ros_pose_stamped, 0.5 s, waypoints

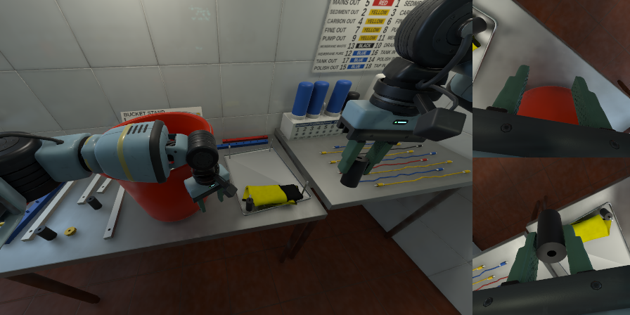R 404 -231 404, 0 0 -100, 6 100 0, 29. L 465 77 191, 2 0 -100, -58 81 -1, 52. Base. Head 0 40. Camera 179 0 614, 77 0 -64, 0 -100 0
right_pose: {position: {x: 0.4038, y: -0.2311, z: 0.4042}, orientation: {x: -0.031, y: -1.000, z: 0.000, w: 0.001}}
right_gripper: {position: 0.0292}
left_pose: {position: {x: 0.4654, y: 0.0767, z: 0.1913}, orientation: {x: -0.306, y: 0.952, z: -0.004, w: 0.007}}
left_gripper: {position: 0.0520}
base: {forward: 0.0000, left: 0.0000, turn_left: 0.000}
head: {pan: 0.001, tilt: 0.697}

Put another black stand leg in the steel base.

right_pose: {position: {x: 0.4037, y: -0.2308, z: 0.4041}, orientation: {x: -0.031, y: -1.000, z: 0.001, w: 0.001}}
right_gripper: {position: 0.0194}
left_pose: {position: {x: 0.3479, y: 0.2404, z: 0.1890}, orientation: {x: -0.307, y: 0.952, z: -0.002, w: 0.003}}
base: {forward: 0.0001, left: 0.0001, turn_left: 0.000}
